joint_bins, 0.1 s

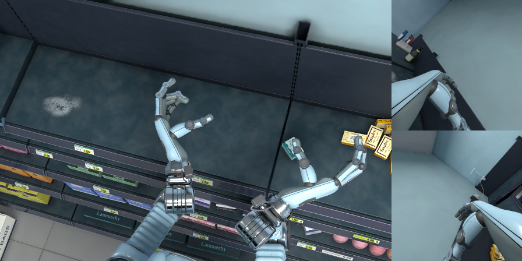R joints 66 -2 -2 136 -48 -101 85, 499 -173 427, 93 35 7, 35 -93 8, 108, tips 16 23 126, 25 155 127, 7 155 127, -11 156 122, -28 156 103. L joints 58 7 -7 139 -38 -107 92, 514 172 370, 92 -40 -5, -40 -91 -9, 88, tips 16 -23 126, 19 -155 127, 5 -100 118, -12 -106 122, -25 -122 118. Torso joints 428. Camera 60 -165 1542, 31 23 -92, 38 -92 -10

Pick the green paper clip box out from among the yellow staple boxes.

128 128 128 128 128 128 128 255 128 128 128 128 128 128 128 128 128 128 128 128 128 128 128 128 128 128 128 128 128 128 173 128 128 128 128 128 128 128 128 128 129 128 127 126 127 115 128
